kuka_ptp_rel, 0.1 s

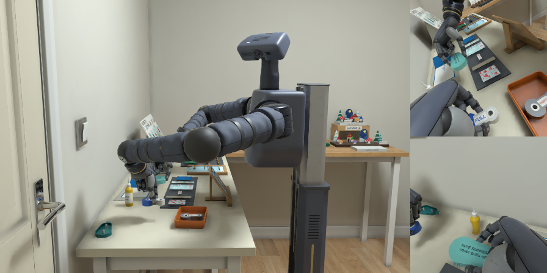R joints 76 53 -98 127 -149 41 -73, 466 -49 95, -4 61 -79, 100 6 0, 24, tips 17 21 124, 16 74 125, 6 45 63, -10 43 56, -22 42 51. L joints 83 50 -96 95 122 -64 -53, 460 154 78, -23 1 -97, 2 100 0, 8, tips 15 -30 124, 15 -62 125, 7 -45 63, -10 -42 56, -22 -42 51. Torso joints 674. Base. Camera 299 1406 500, -1 -99 -16, -100 1 0

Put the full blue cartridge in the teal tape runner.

R: GRIP(8.2)
L: PTP_REL {A1 0.03, A2 1.44, A3 -0.13, A4 1.22, A5 -1.23, A6 2.40, A7 3.31}
L: GRIP(0.0)
